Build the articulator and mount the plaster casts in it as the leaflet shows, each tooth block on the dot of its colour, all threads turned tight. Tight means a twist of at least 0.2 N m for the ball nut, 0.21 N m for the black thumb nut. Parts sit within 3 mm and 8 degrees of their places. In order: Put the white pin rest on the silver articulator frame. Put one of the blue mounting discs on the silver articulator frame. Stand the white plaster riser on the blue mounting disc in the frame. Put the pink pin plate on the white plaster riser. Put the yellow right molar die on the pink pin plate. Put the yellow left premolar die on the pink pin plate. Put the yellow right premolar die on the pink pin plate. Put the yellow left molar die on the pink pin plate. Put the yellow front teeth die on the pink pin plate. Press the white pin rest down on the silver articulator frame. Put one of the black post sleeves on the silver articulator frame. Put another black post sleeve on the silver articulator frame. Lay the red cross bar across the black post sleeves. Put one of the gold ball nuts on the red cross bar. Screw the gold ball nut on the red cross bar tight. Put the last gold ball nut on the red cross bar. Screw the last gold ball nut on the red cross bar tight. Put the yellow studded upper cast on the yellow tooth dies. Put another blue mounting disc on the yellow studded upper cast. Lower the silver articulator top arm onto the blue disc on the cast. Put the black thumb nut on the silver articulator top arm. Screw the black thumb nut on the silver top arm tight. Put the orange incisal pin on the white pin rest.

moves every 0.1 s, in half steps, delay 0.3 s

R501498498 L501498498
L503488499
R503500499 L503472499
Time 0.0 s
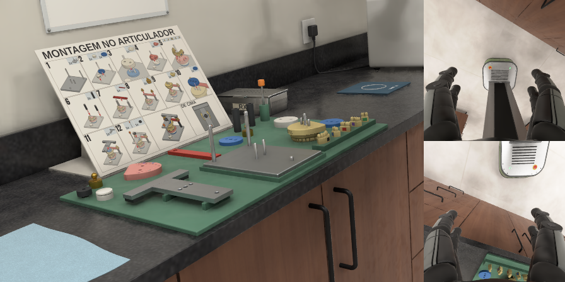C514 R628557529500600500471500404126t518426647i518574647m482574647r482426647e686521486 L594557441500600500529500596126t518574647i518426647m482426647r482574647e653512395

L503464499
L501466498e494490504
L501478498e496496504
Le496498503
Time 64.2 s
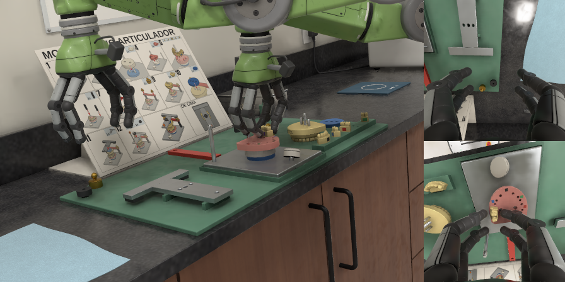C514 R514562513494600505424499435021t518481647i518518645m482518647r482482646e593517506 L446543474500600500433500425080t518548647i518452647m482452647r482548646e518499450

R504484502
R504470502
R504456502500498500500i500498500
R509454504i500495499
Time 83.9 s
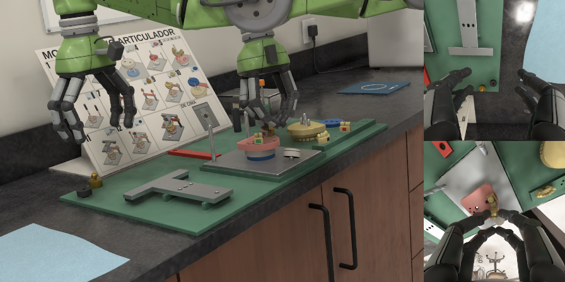C514 R520557502507598483595499532010t518488646i518514647m482508646r482496646e593504507 L446543474500600500433500425080t518548647i518452647m482452647r482548646e518499450

hold
hold
hold
R504504500
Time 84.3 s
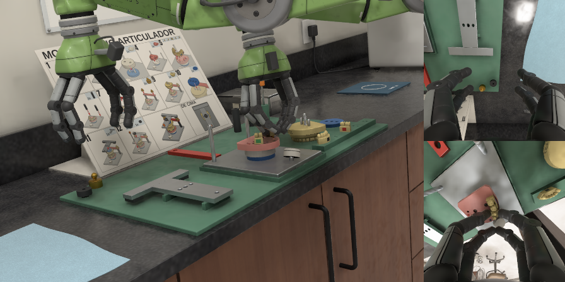C514 R521560502507598483595499532010t518488646i518514647m482508646r482496646e594505507 L446543474500600500433500425080t518548647i518452647m482452647r482548646e518499450

R504510500
hold
R502502501
hold
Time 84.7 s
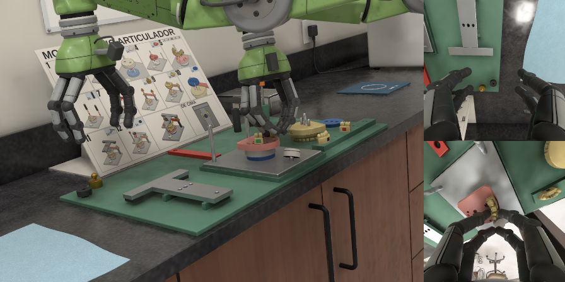C514 R521560502507598483595499532010t518488646i518514647m482508646r482496646e594505507 L446543474500600500433500425080t518548647i518452647m482452647r482548646e518499450

Ri500493497m500494497r500506497
Ri500494498m500495498r500505498
Rt500501499i500498499m500498499r500502499
Rt500499500i500501500m500501500r500499500
R504502500t500498500i500502500m500502500r500498500
Rt500497500i500502500m500502500r500498500
Rt500496501i500502500m500503500r500497500
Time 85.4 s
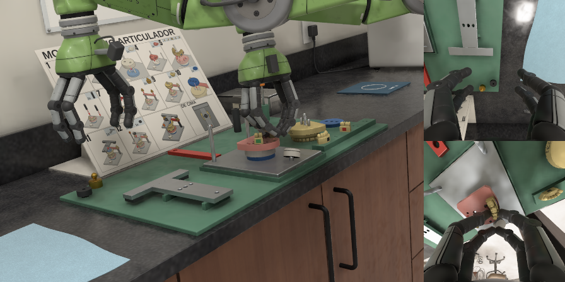C514 R521561502506598483595500532010t518488646i518514646m482508646r482495646e594506507 L446543474500600500433500425080t518548647i518452647m482452647r482548646e518499450

Rt500493501i500505500m500507500r500493500
Rt500491501i500504500m500508500r500489500
Rt501490501i500501500
Rt501492501
